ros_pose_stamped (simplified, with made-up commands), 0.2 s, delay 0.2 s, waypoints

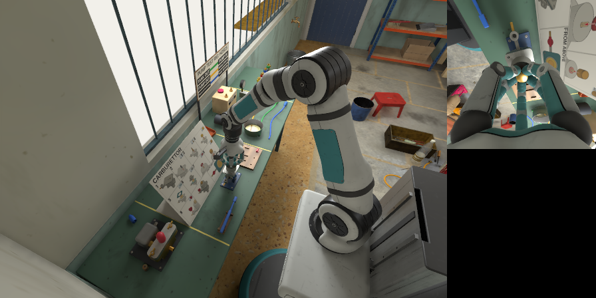R 480 -225 141, 0 0 -100, 35 -94 0, 16, tips 0 -16 146, 15 -5 146, 10 13 146, -9 12 146, -14 -5 146. Base. Camera 234 391 935, 29 -62 -73, -91 -41 -1
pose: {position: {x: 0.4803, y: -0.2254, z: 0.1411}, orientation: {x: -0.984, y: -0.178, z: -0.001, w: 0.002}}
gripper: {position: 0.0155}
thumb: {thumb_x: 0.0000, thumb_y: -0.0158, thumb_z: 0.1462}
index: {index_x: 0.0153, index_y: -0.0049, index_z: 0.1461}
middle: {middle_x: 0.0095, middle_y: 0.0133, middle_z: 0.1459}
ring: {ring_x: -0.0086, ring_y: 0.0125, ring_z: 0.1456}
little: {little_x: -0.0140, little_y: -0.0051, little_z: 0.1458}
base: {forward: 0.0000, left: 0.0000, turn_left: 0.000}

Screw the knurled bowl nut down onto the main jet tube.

pose: {position: {x: 0.4824, y: -0.2248, z: 0.1412}, orientation: {x: -0.999, y: 0.048, z: -0.001, w: 0.001}}
gripper: {position: 0.0015}
thumb: {thumb_x: 0.0010, thumb_y: -0.0048, thumb_z: 0.1399}
index: {index_x: -0.0037, index_y: 0.0011, index_z: 0.1341}
middle: {middle_x: 0.0012, middle_y: -0.0027, middle_z: 0.1359}
ring: {ring_x: -0.0002, ring_y: -0.0001, ring_z: 0.1370}
little: {little_x: 0.0026, little_y: 0.0010, little_z: 0.1353}
base: {forward: 0.0000, left: 0.0001, turn_left: 0.000}
